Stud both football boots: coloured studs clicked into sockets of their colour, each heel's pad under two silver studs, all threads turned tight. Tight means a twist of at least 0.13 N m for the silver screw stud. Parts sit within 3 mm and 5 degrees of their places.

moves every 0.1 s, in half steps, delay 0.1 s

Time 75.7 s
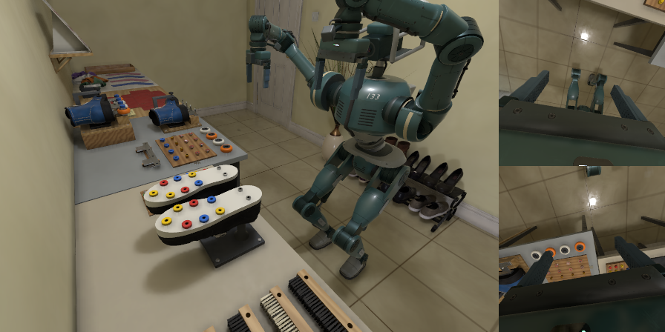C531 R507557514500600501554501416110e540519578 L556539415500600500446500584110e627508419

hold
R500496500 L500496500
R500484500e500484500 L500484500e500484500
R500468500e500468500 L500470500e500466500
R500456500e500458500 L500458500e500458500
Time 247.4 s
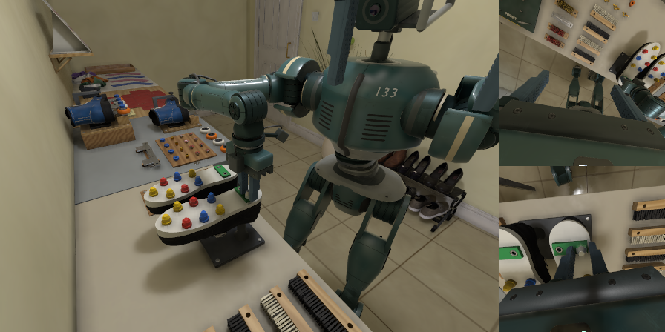C531 R499590367500600500579500438026e458544430 L533511308500600500426500568110e601481330

R500500500500396500500
R500500500500418500500
R500500500500460500500
R500500500500490500500
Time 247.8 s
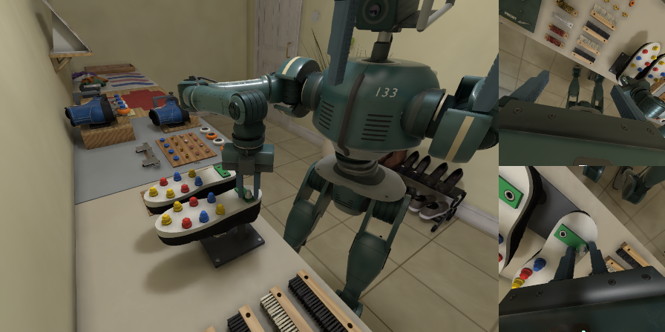C531 R499590367500600500600500500026e458545430 L533511308500600500426500568110e601481330

hold
hold
R500500500500500500474
hold
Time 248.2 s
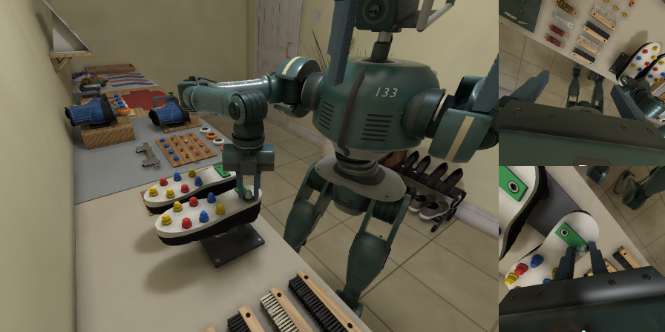C531 R499590367500600500600500502022e458545430 L533511308500600500426500568110e601481330

hold
hold
R500500500500526500500
R500500500500568500500e500492500
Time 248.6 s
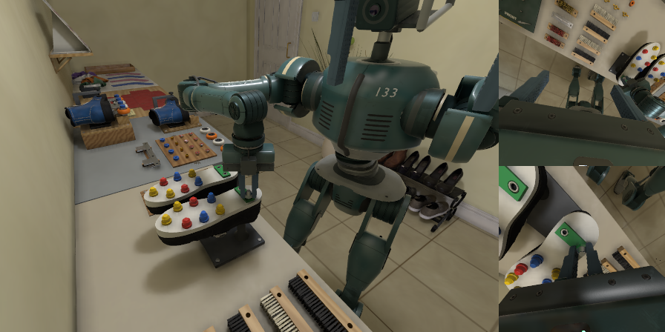C531 R499590367500600500600500494016e458545430 L533511308500600500426500568110e601481330

R500500500500596500500
R500500500500604500500
R500500500500606500500
R500500500502604499500
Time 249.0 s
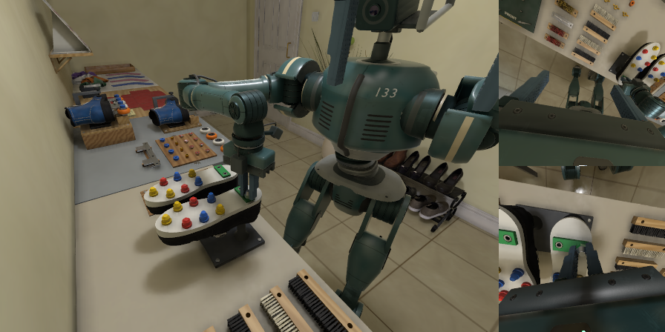C531 R499590367500600499568500427016e458544430 L533511308500600500426500568110e601481330

R500500500502606499500
R500500500503606500500
R500500500503606500500
R500500500500606500500e500492500
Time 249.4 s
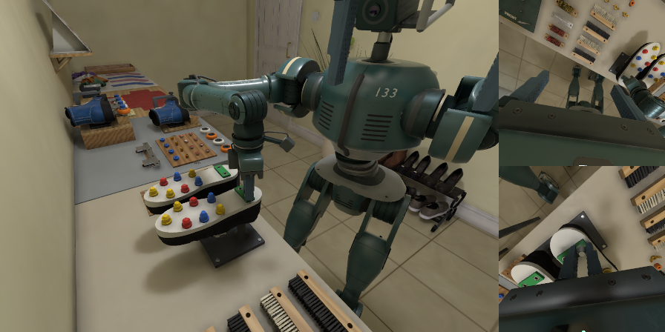C531 R499590367500600500494500400016e458544430 L533511308500600500426500568110e601481330

R500500500500606500500
R500500500500604500500
R500500500502604499500
R500500500502606499500
